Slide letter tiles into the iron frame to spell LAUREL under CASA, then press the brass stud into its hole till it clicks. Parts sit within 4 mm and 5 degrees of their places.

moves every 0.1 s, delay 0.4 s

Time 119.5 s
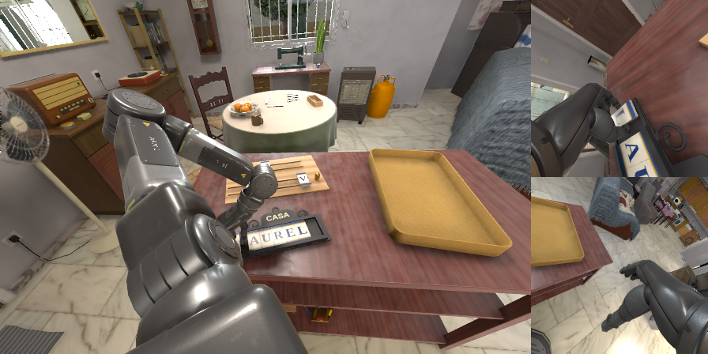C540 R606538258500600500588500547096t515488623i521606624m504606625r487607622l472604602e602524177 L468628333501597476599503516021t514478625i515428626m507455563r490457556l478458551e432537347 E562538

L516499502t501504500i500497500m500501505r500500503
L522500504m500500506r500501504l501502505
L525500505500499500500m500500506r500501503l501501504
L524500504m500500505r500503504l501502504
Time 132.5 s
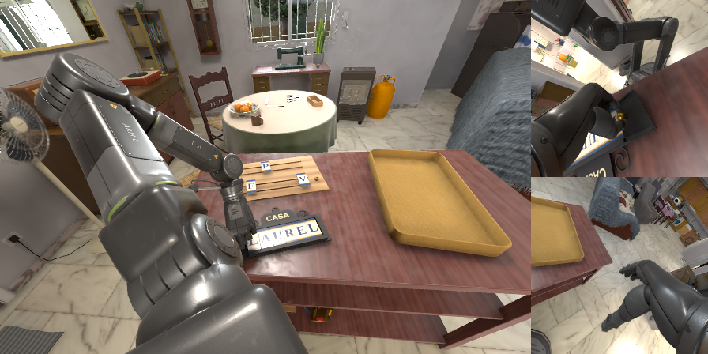C540 R606538258500600500588500547096t515488623i521606624m504606625r487607622l472604602e602524177 L474628333509600502482500598004t514466624i515439625m507455563r490457556l478458551e426520335 E562538

hold
L499501499
L499503499
L500505499
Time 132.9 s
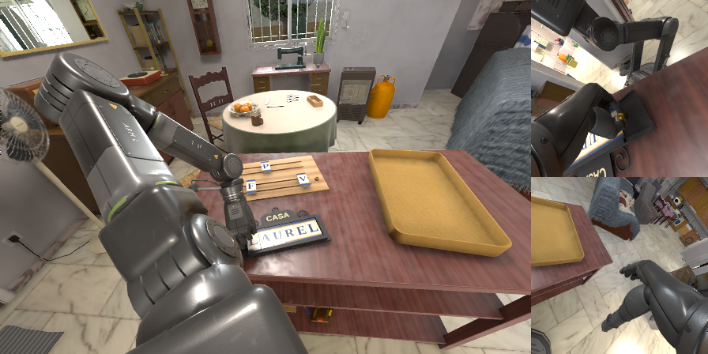C540 R606538258500600500588500547096t515488623i521606624m504606625r487607622l472604602e602524177 L474628333509600502482500598004t515466624i515439625m507455563r490457556l478458551e426520335 E562538

L500507499
L499508500
L499509500t506460478
L500509500
L500509499
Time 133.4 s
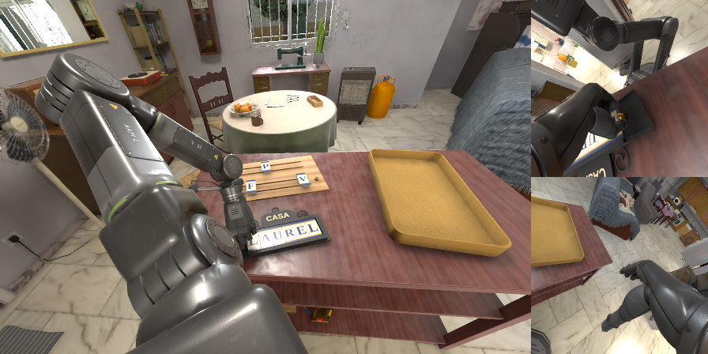C540 R606538258500600500588500547096t515488623i521606624m504606625r487607622l472604602e602524177 L474628333509600502482500598004t514466624i515439625m507455563r490457556l478458551e426521336 E562538

hold
hold
L500509500
L500510500
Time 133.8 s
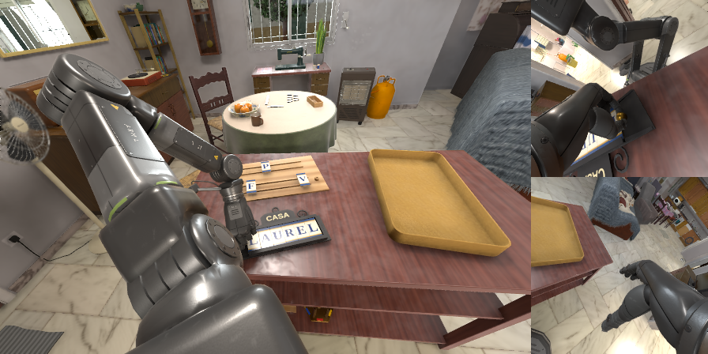C540 R606539258500600500588500547096t515488623i521606624m504606625r487607622l472604602e602524177 L473628333509600502482500598004t513466623i515439625m507455563r490457556l478458551e426521336 E562538

L501510500
L501511500
hold
L500511500
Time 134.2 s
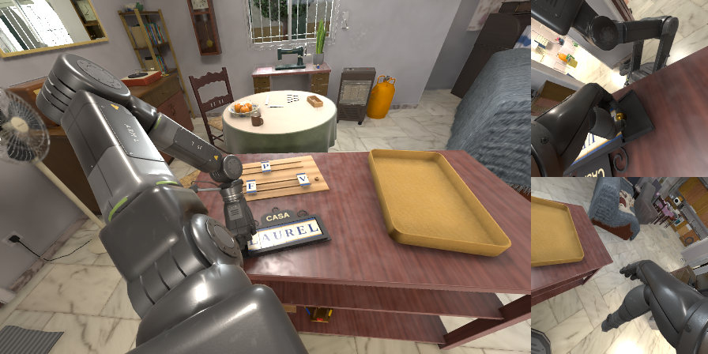C540 R606538258500600500588500547096t515488623i521606624m504606625r487607622l472604602e602524177 L473629333509600502482500598004t511466623i516439625m507455563r490457556l478458551e426521336 E562538

hold
hold
hold
L501507500
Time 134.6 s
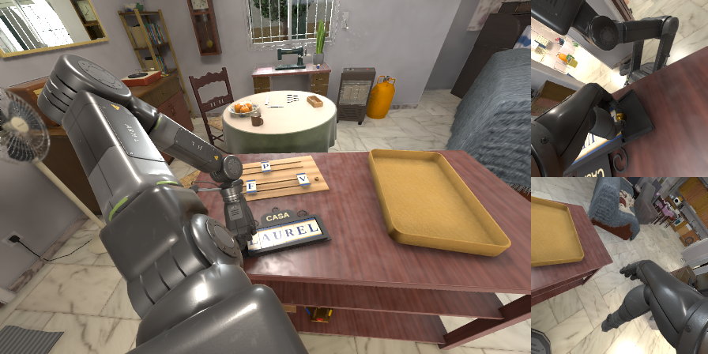C540 R606538258500600500588500547096t515488623i521606624m504606625r487607622l472604602e602524177 L473629333509600502481500598004t511466623i516440624m507455563r490457556l478458551e426521337 E562538

L501504500
L501501500
L500499500
L500499500
